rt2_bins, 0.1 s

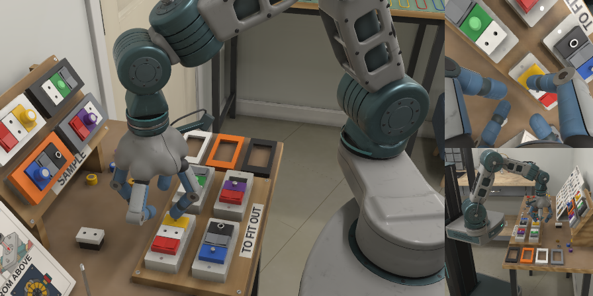R 418 143 923, -1 0 -100, -30 95 0, 48, tips 0 -33 129, 29 0 155, 0 34 127, -32 0 158. Base. Camera 37 584 1453, 41 -70 -58, -86 -51 0

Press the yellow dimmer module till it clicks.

0 128 128 128 128 128 128 179 128 128 128 128 128 128 128 128 128 128 128 128 128 128 128
